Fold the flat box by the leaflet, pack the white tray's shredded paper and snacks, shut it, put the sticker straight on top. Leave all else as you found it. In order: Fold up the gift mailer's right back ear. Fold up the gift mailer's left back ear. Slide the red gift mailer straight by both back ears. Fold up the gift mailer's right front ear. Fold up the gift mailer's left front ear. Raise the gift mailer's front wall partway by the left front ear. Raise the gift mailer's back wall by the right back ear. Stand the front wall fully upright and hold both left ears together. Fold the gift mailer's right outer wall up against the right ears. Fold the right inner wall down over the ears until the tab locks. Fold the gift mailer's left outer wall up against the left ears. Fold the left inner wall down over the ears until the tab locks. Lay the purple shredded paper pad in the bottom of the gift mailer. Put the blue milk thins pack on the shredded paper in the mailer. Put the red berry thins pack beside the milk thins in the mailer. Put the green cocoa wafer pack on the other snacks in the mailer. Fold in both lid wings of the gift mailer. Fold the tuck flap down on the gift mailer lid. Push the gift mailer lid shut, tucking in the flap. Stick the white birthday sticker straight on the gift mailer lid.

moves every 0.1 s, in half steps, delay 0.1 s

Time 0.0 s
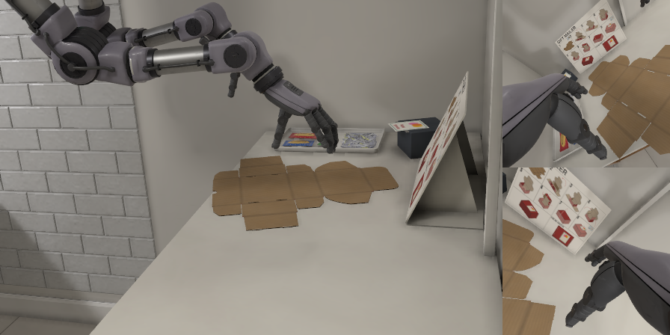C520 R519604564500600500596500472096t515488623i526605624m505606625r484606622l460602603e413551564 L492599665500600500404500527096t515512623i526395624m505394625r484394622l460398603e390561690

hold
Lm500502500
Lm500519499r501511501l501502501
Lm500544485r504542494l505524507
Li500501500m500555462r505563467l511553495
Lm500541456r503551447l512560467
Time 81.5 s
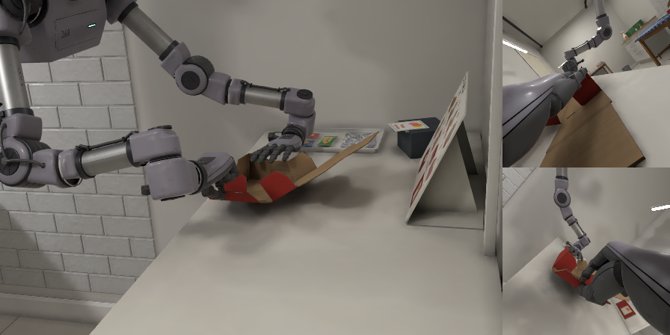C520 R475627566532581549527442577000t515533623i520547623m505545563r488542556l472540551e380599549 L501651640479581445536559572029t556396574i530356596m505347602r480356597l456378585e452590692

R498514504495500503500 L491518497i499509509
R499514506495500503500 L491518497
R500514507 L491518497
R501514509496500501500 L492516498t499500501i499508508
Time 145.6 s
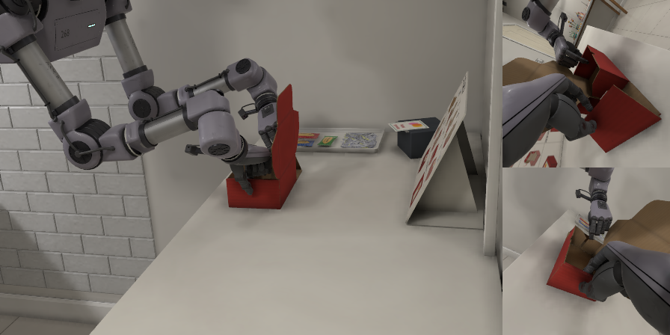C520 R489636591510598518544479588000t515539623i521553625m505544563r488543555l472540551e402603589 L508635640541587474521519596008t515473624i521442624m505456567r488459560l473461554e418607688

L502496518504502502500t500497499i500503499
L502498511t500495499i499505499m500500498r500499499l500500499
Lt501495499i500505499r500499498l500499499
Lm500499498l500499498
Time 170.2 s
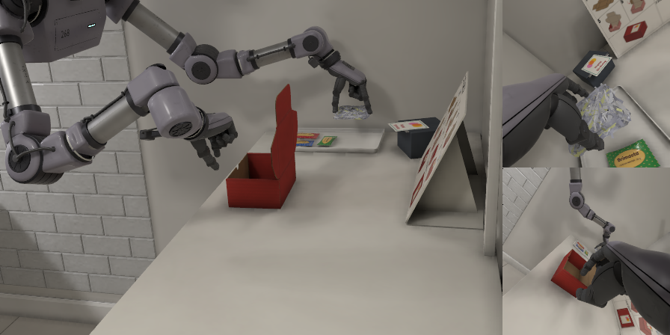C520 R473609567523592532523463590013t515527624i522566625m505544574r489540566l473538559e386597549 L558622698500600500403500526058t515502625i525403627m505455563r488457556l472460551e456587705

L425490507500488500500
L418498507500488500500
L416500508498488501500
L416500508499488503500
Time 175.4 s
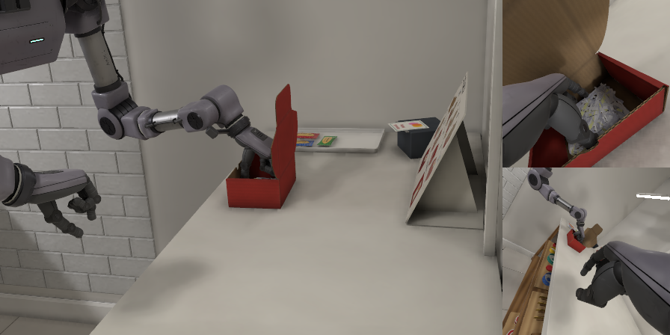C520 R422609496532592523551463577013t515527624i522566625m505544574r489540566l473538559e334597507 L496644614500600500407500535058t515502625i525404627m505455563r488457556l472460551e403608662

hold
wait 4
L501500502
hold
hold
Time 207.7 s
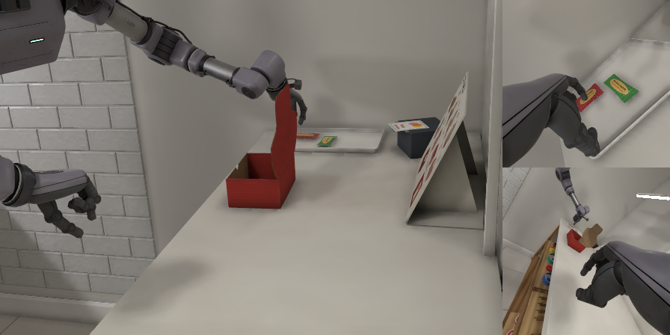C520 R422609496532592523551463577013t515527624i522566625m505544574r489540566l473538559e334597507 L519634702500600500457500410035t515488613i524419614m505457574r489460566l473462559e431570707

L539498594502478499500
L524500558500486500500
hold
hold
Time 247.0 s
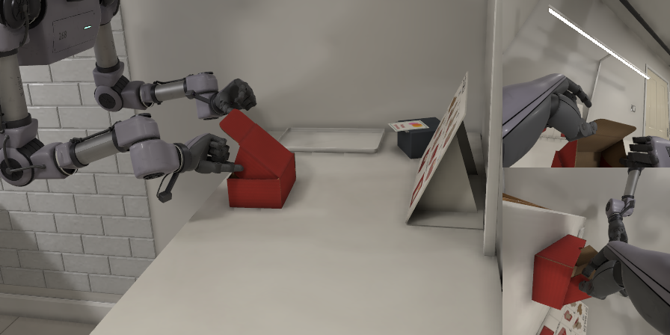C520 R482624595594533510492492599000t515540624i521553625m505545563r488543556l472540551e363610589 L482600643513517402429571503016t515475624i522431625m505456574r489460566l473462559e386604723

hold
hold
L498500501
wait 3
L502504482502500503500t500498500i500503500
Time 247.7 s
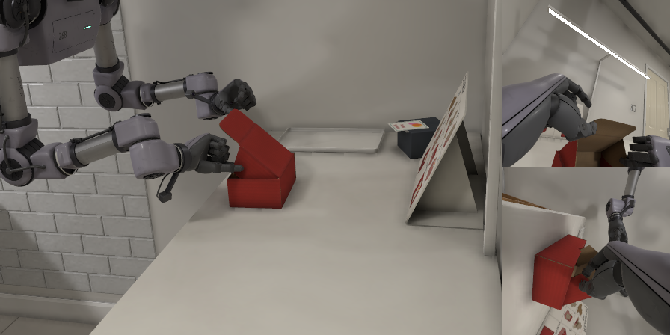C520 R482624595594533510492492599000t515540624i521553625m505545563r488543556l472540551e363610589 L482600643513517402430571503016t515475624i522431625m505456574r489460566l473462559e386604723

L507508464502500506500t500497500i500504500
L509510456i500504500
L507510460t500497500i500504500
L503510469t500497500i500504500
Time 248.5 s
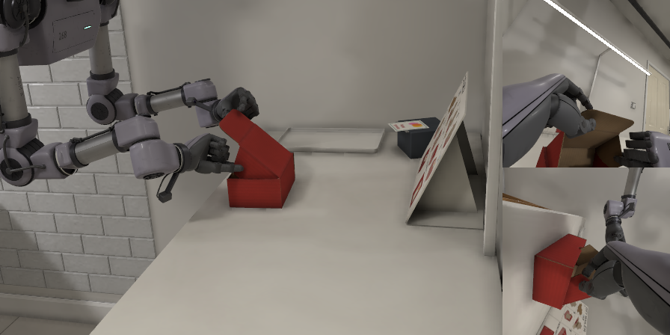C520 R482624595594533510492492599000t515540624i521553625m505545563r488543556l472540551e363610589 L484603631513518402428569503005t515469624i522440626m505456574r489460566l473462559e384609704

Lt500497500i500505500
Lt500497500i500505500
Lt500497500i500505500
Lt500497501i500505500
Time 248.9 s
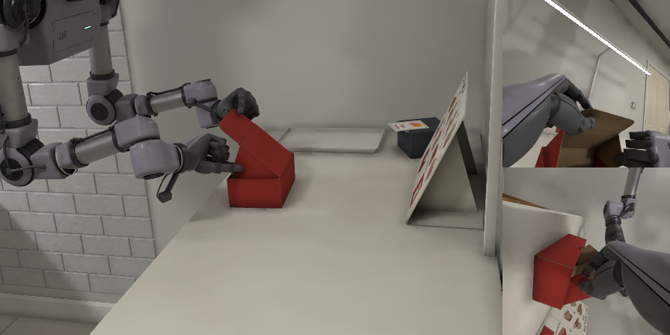C520 R482624594594533510492492599000t515540624i521553625m505545563r488543556l472540551e363610589 L484604631513518402428569503000t515465624i521447626m505456574r489460566l473462559e385609703

Lt500496500
Lt500495500
Lt500497499i500504499
Lt501493497i500507497m500500498r500500498l500500499
Lt501489496i499512495m500500497r500500497l500500497
Rt501505498i499493497 Lm500500497
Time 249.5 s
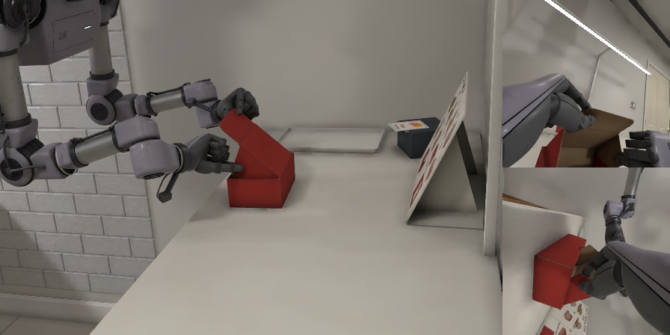C520 R482624595594533510492492599000t515540624i521553625m505545563r488543556l472540551e363610589 L484604631513518402428569503000t515463624i521450625m505456574r489460565l473462559e385609703

Rt501502499i500498499 Lm500500497r500500497
Rt500499500i500501500 Lm500500497r500500497l500500498
Li499510496m500500497l500500498
Rt500499500i500501500 Lt502489496m500500497r500500497l500500498
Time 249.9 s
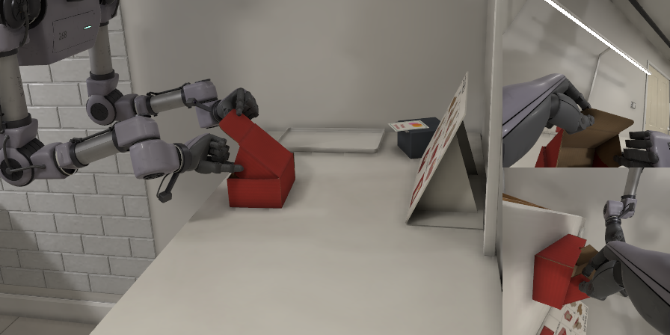C520 R482624595594533510492492599000t514539624i521555626m505545563r488543556l472540551e363610589 L484604631513518402428569503000t515463624i521451625m505456569r489460561l473462555e385609703

Rt500499500 Lm500500497l500499498
Rt500497500i500503500
Rt500493500i500506500m500499503r500499503l500499502 Lm500500497r500499498l500499498
Rt501490500i501509500m500499507r500498506l500498505
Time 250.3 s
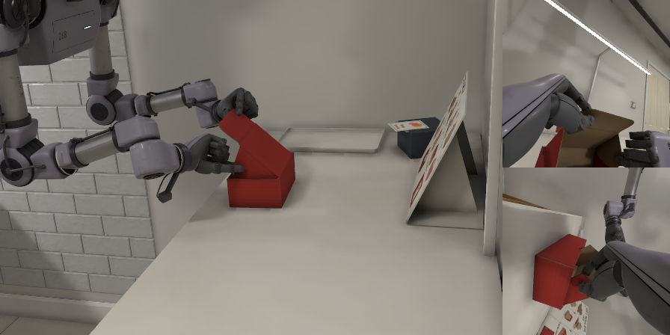C520 R482624595594533510492492599000t514537624i521556626m505545563r488543556l472540551e363610589 L484604631513518402428569503000t515463624i521452625m505456566r489460558l473461553e385609703

Rt500488500i501511500m500498507r500497507l501498506
Rt500488500i501512500m500500506r500498506l500499505 Lm500499498r500499499l500499499
Rt500488500i501512500m500500505r500499504l500500503
Rt500488500i501511500l500500502
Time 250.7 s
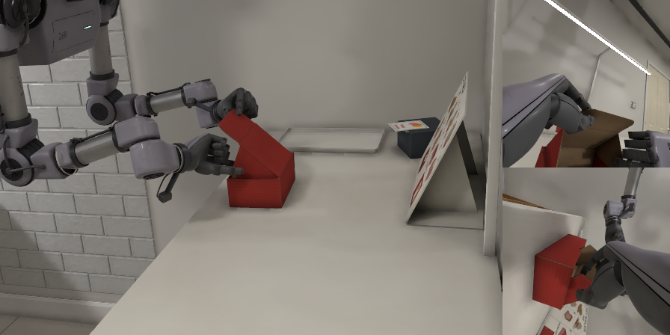C520 R482624595594533510492492599018t515523624i522570626m505543571r489540564l473538558e363610589 L484604631513518402428569503000t515463624i521452625m505456563r488458557l472461552e385609703

Rt500488500i501511500r500500502
Rt500488500i501511500r500500501
Rt500489500i501511500
Rt500489500i501511500
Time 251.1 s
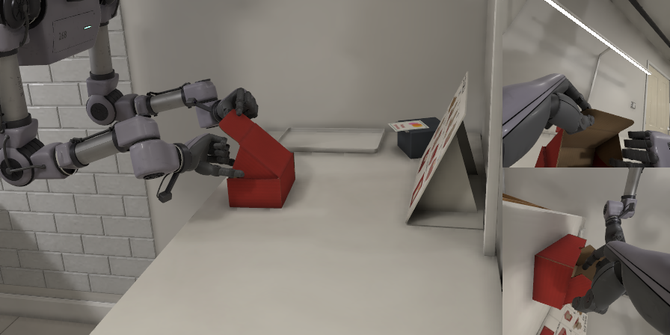C520 R482624595594533510492492599040t515509624i524584626m505543574r489540566l473538559e363610589 L484604631513518402428569503000t515463624i521452625m505455562r488458556l472460551e385609703

Rt500489500i501511500
Rt500489500i501511500
hold
hold
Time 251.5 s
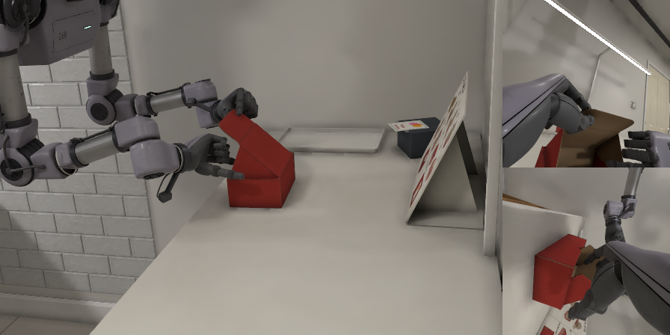C520 R482624595594533510492492599061t514495624i525599626m505543574r489540566l473538559e363610589 L484604631513518402428569503000t515463624i521452625m505455562r488458556l472460551e385609703

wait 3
R498498501
R492498503
R483496504
R468490507
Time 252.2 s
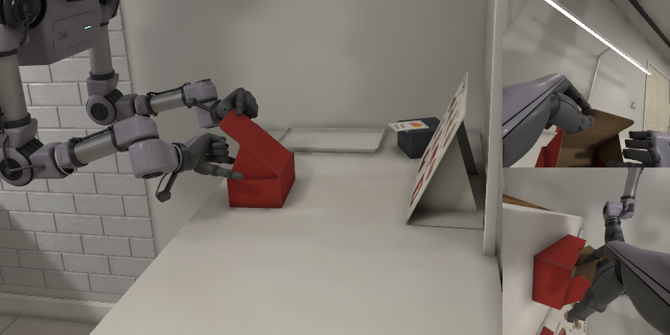C520 R481624595594533510492492599064t514493624i525600626m505543574r489540566l473538559e363610589 L484604631513518402428569503000t515463624i521452625m505455562r488458556l472460551e385609703

R457486507
R456480488501500502500
R465476466503498508500
R490476442506496523500
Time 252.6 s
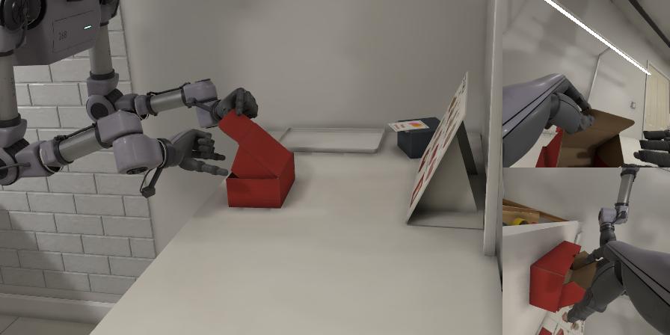C520 R472620594593535510492491599064t514493624i525600626m505543574r489540566l473538559e355609589 L484604631513518402428569503000t515463624i521452625m505455562r488458556l472460551e385609703

R517480431509496539500
R540482430513496549500
R553484431515494555500
R565488442512494554500
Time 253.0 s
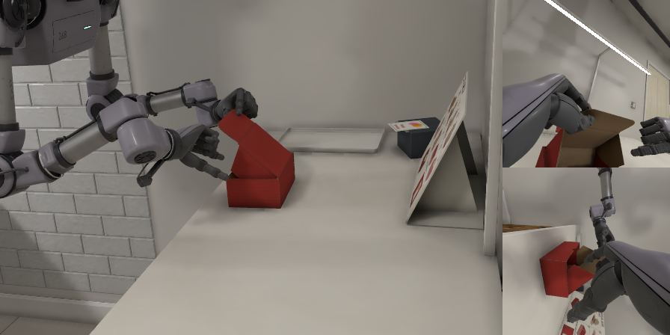C520 R476617580579559517493481598064t514493624i525600626m505543574r489540566l473538559e362609566 L484604631513518402428569503000t515463624i521452625m505455562r488458556l472460551e384609703

R578494458511496553500
R594498476513496552500
R604500491513496549500 L500500500
R602502505511496546500
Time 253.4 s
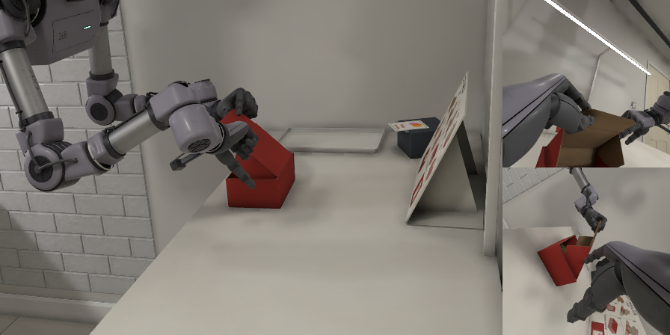C520 R492617572550582527498470595064t514493624i525600626m505543574r489540566l473538559e392604556 L484604631513518402428569503000t515463624i521452625m505455562r488458556l472460551e384609703

R593508517509496542500
R577510533507498536500
R561512548506498530500
R542518566505498526500
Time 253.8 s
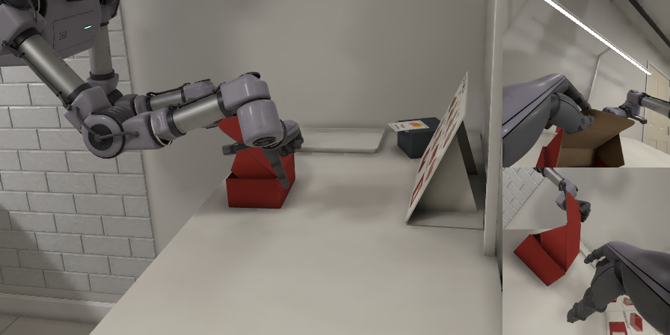C520 R510619577524591535506463593064t514493624i525600626m505543574r489540566l473538559e422590562 L484604631513518402428569503000t515463624i521452625m505455562r488458556l472460551e384609703

R526520579503498519500
R516522593502500518500
R509522597503500515500
R504522593503500512500
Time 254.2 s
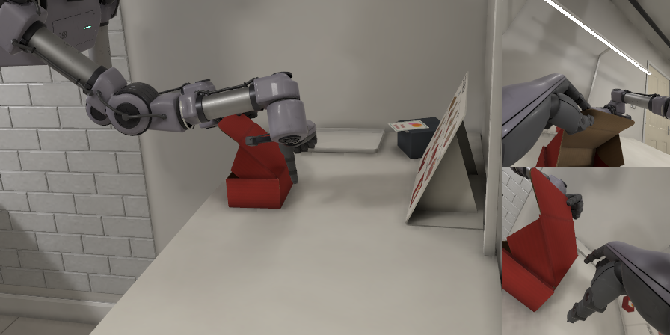C520 R515623595509592538510461592064t514493624i525600626m505543574r489540566l473538559e434581572 L484604631513518402428569503000t515463624i521452625m505455562r488458556l472460551e384609703

R504520586502500511500
R499518556
R492516527499498503500
R491512508
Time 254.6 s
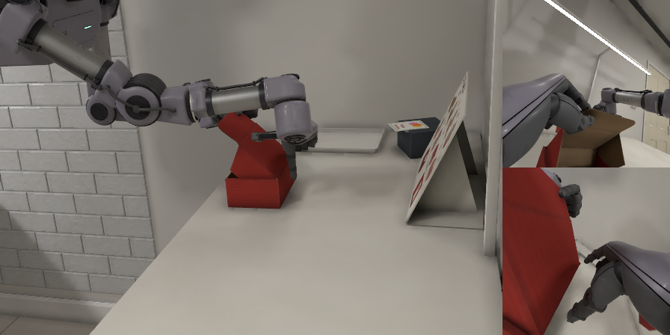C520 R515627610503592539512461591064t514493624i525600626m505543574r489540566l473538559e436579582 L484604631513518402428569503000t515463624i521452625m505455562r488458556l472460551e384609703

hold
hold
hold
R494500499 L494506499503502483500
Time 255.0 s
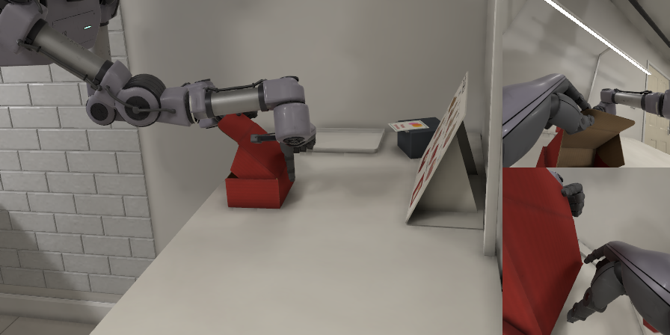C520 R514628611502592539512461591064t514493624i525600626m505543574r489540566l473538559e436579583 L484604631513518402428569503000t515463624i521452625m505455562r488458556l472460551e384609703

R490502499 L492510498507506464500
R489504502 L493512500509506456500
R494504502 L496512501509506456500
R497504499 L496514501511506455500
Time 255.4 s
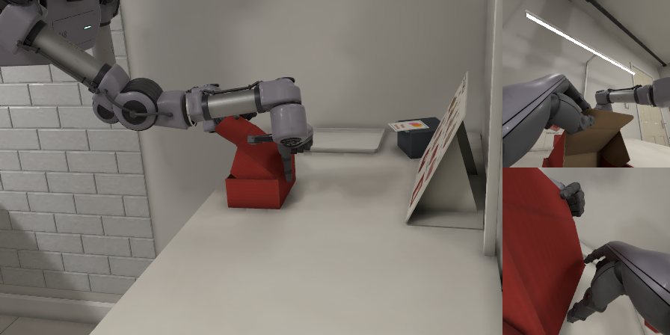C520 R512629611502592539512461591064t514493624i525600626m505543574r489540566l473538559e434581583 L483606631514519403447584509000t515463624i521451625m505455562r488458556l472460551e389609706

R497502499 L498514501512506453500
L500514500512504453500
L499516498512500453500
L501516497512498453500
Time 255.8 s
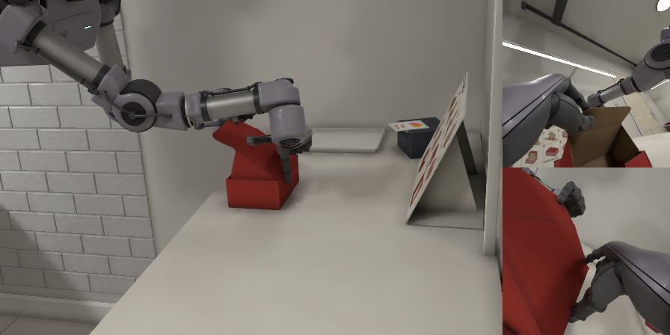C520 R512629611502592539512461591064t514492624i525600626m505543574r489540566l473538559e433582583 L482609631520522404482597518000t516464624i521451625m505455562r488458556l472460551e397609708

Rt501501500 L503516498512498453500
L505518497512496453500
R498502501t503502501i500499500 L507518496512494453500
R497504502501502502500 L510518493511492455500
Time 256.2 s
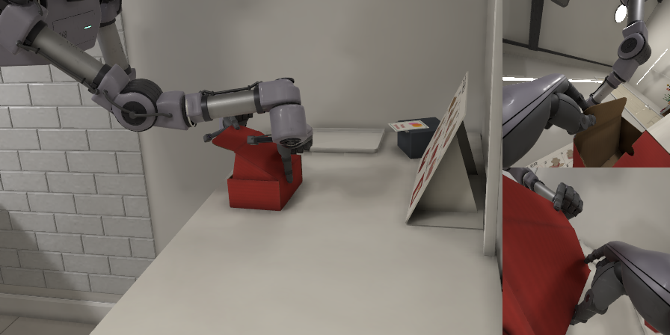C520 R512629611503592539512461591066t512490623i525600626m505543574r489540566l473538559e434582583 L483612631530521407515595526000t518464624i521450626m505455562r488458556l472460551e401609707

Rt505504502 L512518492509492456500t497489496i499512495r500499499
L510512493507494471500
Rt506505502
R493506504t505505502
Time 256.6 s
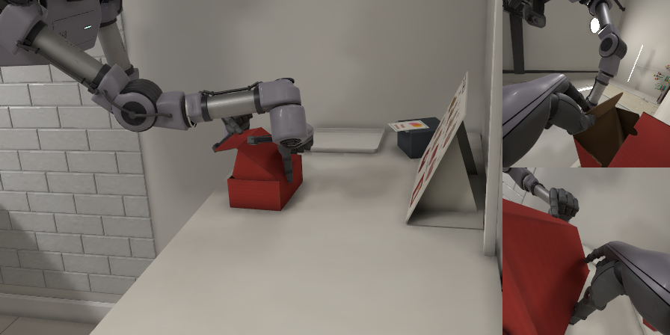C520 R513629610503592540513460591066t513491624i526601625m505543574r489540566l473538559e434582583 L484614630537517409533589530000t518464624i521450626m505455562r488457556l472460551e403609706

Ri500497501 L503502498500500500500
Rt505505502
Rt505505501 Lt497489497
Rt505506501i499496501
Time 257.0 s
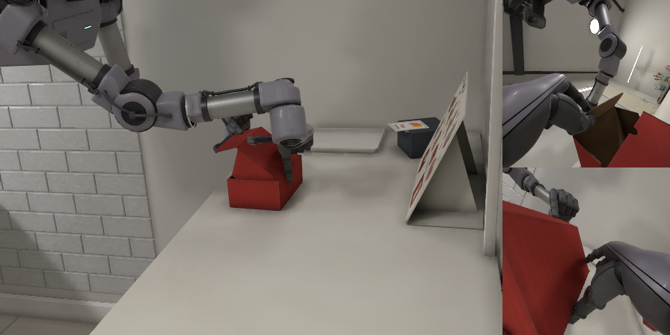C520 R513629610503592540513460591066t514491624i526602625m505543574r489540566l473538559e434582583 L484614630537517408534589530000t517464624i521450626m505455562r488457555l472460551e404609706

R498504501502500499500 L504500499501506509500t497483494i498517492m500500501
R504500495508504497500i500495501 L506496501501520519500t498480493i498520491
R511500488509512503500t505506501 L506492501500524529500i498520490
R516506484504524514500t504504500i500499500 L506490501498516533500
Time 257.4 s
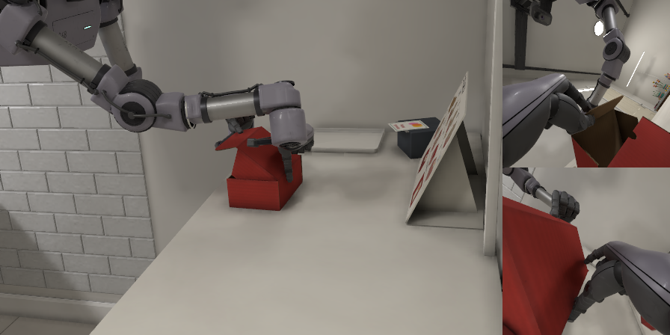C520 R513628610504590543514457589061t516495624i525598626m505543574r489540566l473538559e434582581 L485614631527519405529592526000t516463624i521450625m505455563r488457555l472460551e407608706

R517516482497534524500t502498498i500502500 L503494501497506528500m500500499
R515524483490538528500t500494497 L500496500499502520500
R514526488486528526500t498494499i500502500 L499498498501502512500
R507528496486510519500t497497501
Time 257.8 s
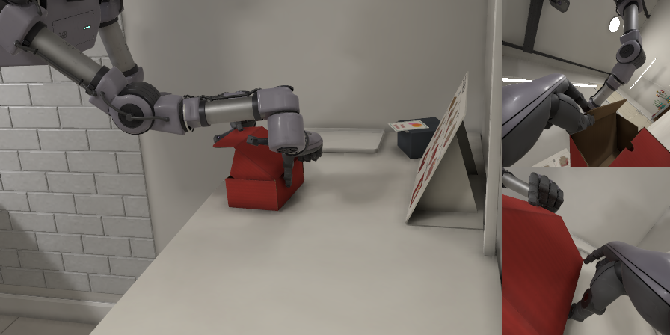C520 R516632606498592540541464584062t519494623i525599626m505543574r489540566l473538559e433583580 L485612631518521404512596524000t515463624i521451625m505455562r488457555l472460551e408608706

R501524497488496511500t497499501
R494516502492490503500t498501501 L500502500
R492506503496492498500 L500504500501500494500
L500504500502498489500
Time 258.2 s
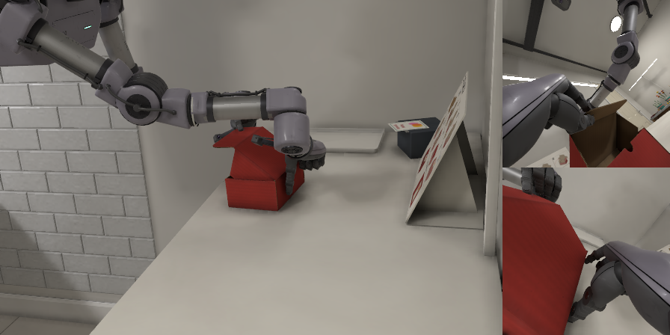C520 R516636606492594533541473587064t515492624i525600626m505543574r489540566l473538559e437578581 L485613630518522404512596524000t515463624i521451625m505455562r488457555l472460551e408608706

Ri500500499 L503504498503498486500
L506506498502498484500
L509506496502498482500
L509504496503496483500
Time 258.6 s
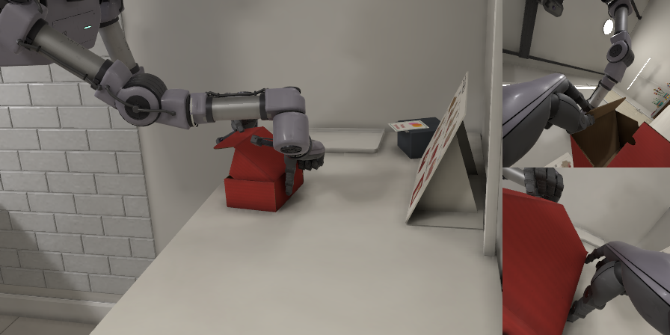C520 R516637606492594533541473587064t515493625i525600625m505543574r489540566l473538559e436579582 L486614630522520404523594525000t515462624i521450626m505455562r488457555l472460551e410608705

L511504495503496483500
L511504495503496483500
L513502494503498483500
L516502494503498486500
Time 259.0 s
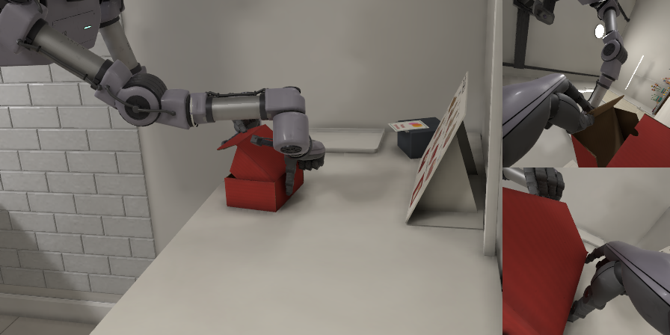C520 R516636605492594533541473587064t515493625i525600625m505543574r489540566l473538559e436579582 L488614629526518405532591526000t515462624i521449626m505455562r488457555l472460551e411608704

Ri500499501 L516502494502498492500
L512502497
L511502498
Lt499483493i498523489
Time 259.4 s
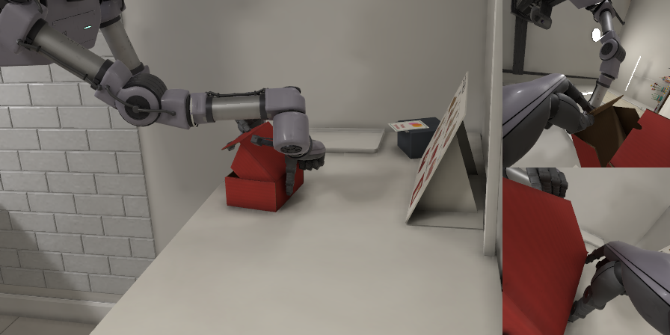C520 R516636605492594533541473587064t515493625i525600626m505543574r489540566l473538559e436579582 L490613629527515405537590525000t515462624i521448626m505455562r488457555l472460551e414607703

hold
hold
R495502503 L504512499489502509500t500488496i499518493
R493502504 L506518498476506521500t500496499i500506498
